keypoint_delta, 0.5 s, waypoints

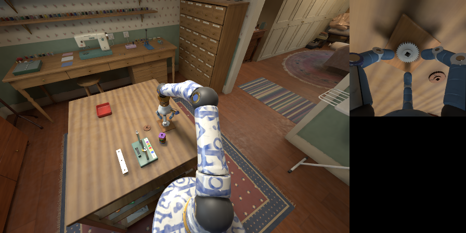R -62 675 620, 0 100 0, -86 0 -50, 55, tips 0 -36 137, 31 18 137, -31 18 137. Base. Camera 720, 0 72 70, 100 0 0

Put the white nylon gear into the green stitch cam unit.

R500537500506501496493501502t500500501i500500500m500500500 B500500500
